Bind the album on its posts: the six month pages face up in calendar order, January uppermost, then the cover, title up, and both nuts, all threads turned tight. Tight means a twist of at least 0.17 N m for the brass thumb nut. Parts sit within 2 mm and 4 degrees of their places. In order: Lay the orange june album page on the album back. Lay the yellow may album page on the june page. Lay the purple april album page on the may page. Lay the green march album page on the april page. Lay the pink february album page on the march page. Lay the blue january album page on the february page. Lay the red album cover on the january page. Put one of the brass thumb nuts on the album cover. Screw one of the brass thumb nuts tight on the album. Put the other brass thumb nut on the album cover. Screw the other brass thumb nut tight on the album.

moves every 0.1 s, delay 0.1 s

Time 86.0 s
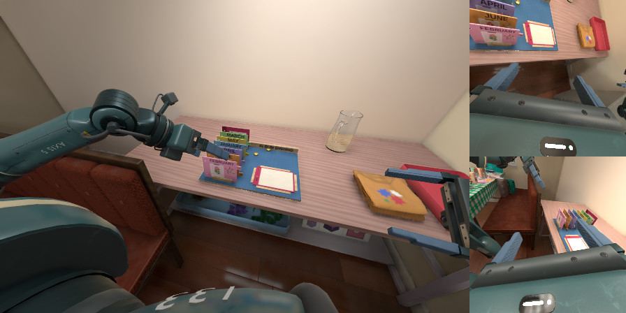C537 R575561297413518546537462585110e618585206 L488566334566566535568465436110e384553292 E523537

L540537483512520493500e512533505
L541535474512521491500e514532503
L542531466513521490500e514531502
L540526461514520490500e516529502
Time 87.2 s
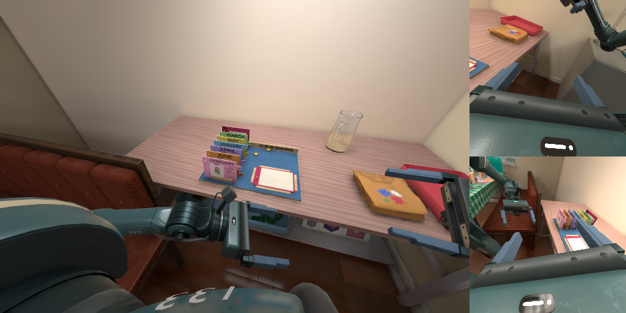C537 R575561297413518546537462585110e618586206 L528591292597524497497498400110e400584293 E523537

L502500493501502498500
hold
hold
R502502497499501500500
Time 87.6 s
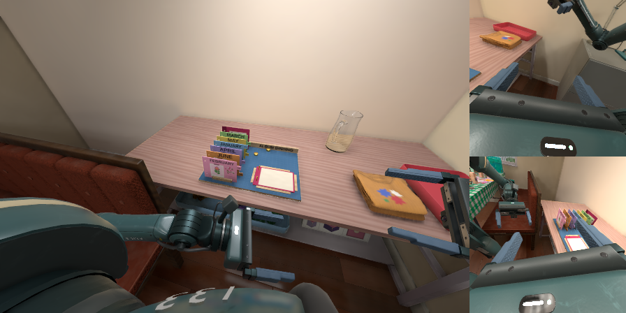C537 R575561297413518546537462585110e618586206 L529591289598521494494500400110e401584293 E523537

R504504494497503501500
R507508490495506502500
R510512486493509502500
R514516481491511502500
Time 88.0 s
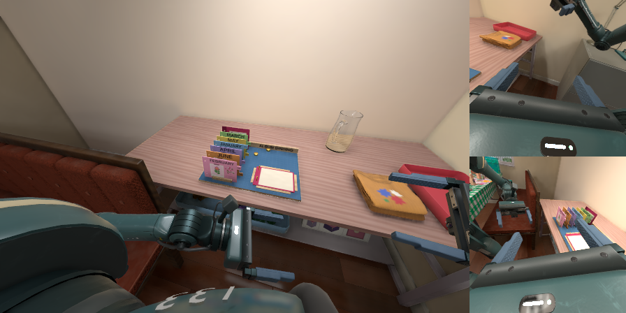C537 R576563295415519549541466585110e618585201 L529591289598521494494500400110e401584293 E523537

R516518478490513503500
R517520477489514504500
R517520476489514503500 L499500500500500501500
R518520476489513503500
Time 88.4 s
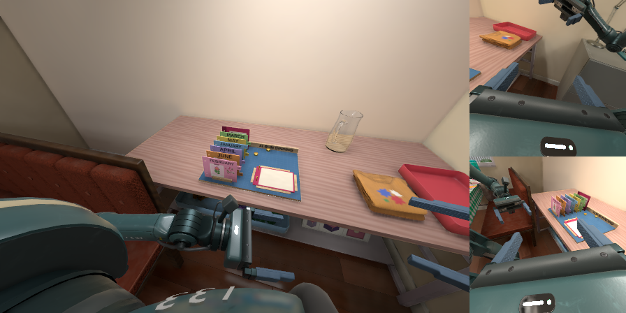C537 R584571285426524563560482578110e613583179 L529591289598521494494500400110e400584293 E523537

R517520476489513503500
R515518479490512503500
R512515482491510503500
R509511488494507502500
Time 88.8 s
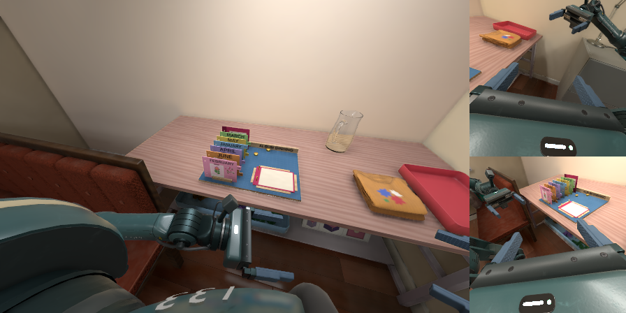C537 R590578276436531571573494568110e605583169 L529591289597522494494500400110e400584294 E523537

R506507493496504501500
R503503497
hold
R500500500500500500500
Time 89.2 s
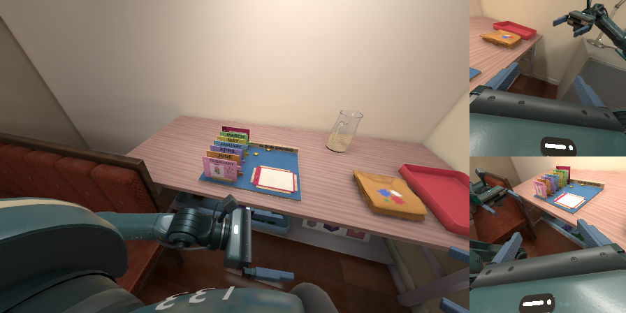C537 R593582273441534573577500563110e602583165 L529591289597522494494500400110e400584294 E523537

hold
B501500501
B505499507
B514498519
R500501501 B524497533
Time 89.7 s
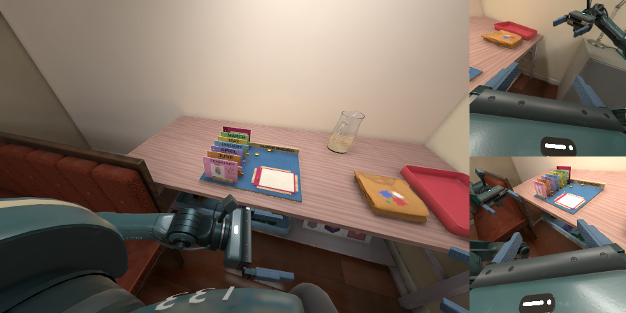C537 R593581274440534572577500564110e602583165 L529591290598521495495500400110e401584294 E523537

B534497546
B542497557
B549496565
B553496571
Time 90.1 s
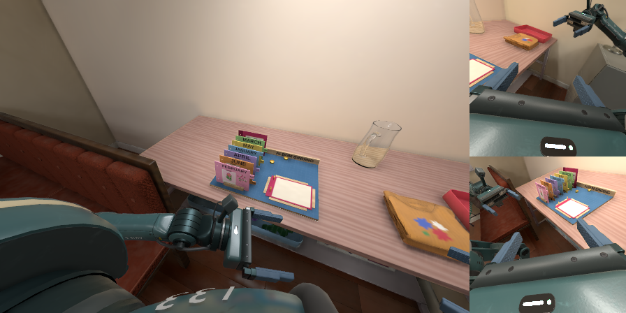C537 R590583282438534571575500566110e603585174 L526592296598522498498500400110e397586296 E523537

B556496576
B557496578
B556496575
B552497570
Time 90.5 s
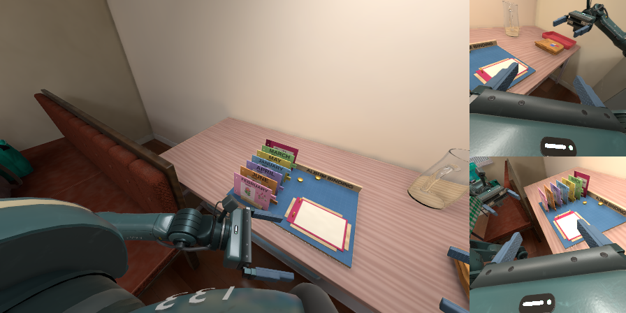C537 R592584284438534570575500566110e605586176 L528593298598522498498500400110e399587297 E523537

B547497565
B540497556
B533497544
B523497531
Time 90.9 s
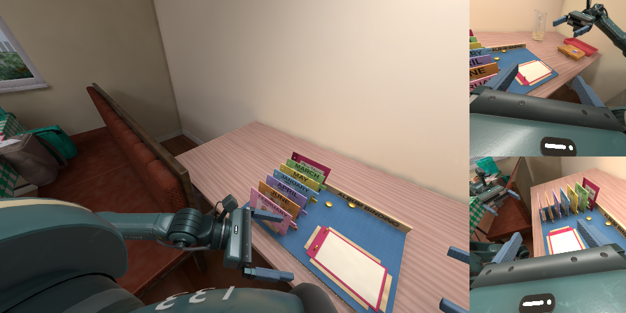C537 R589586283439534571576500565110e601587175 L525595298598522496496500400110e396588299 E523537

B513498518
hold
hold
hold
